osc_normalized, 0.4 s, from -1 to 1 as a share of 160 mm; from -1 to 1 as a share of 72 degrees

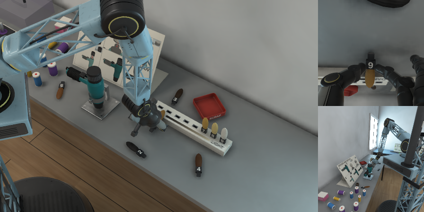R 620 53 42, 31 31 -90, -64 77 4, 19, tips 0 -24 175, 30 100 174, 0 19 177, -30 100 174. Base. Camera 342 -1031 1456, 17 63 -76, 97 -25 1

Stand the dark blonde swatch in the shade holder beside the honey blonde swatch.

[0.019, 0.019, -0.061, -0.022, 0.021, 0.000, 0.94, 0.000, 0.000, 0.000, 0.000, 0.000, 0.000, 0.000, 0.000, 0.000, 0.000, 0.000, 0.000, 0.000, 0.000, 0.000]
